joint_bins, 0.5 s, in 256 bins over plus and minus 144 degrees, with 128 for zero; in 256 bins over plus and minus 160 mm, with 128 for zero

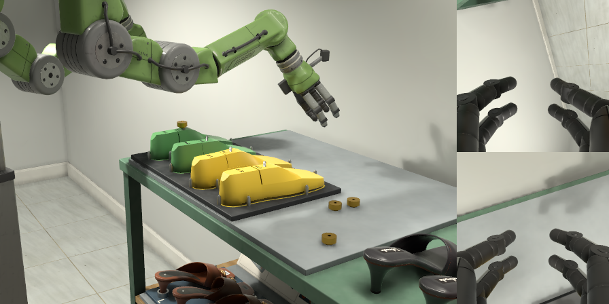R joints 4 -1 62 45 136 90 -86, 664 -307 140, 47 -32 -82, -56 -83 0, 40, tips 18 -28 147, 18 28 147, -18 28 147, -18 -28 146. L joints 8 -2 42 91 138 122 95, 595 270 203, 53 7 -85, -71 58 -40, 39, tips 18 28 146, 18 -27 147, -18 -28 147, -18 28 146. Torso joints 791. Base. Camera -544 -1055 474, 72 63 -29, 66 -75 0

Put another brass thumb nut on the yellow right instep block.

128 126 129 130 128 128 127 80 128 128 128 128 128 128 128 128 128 128 128 128 128 127 129 129 127 129 128 80 128 128 128 128 128 128 128 128 128 128 128 128 128 104 122 124
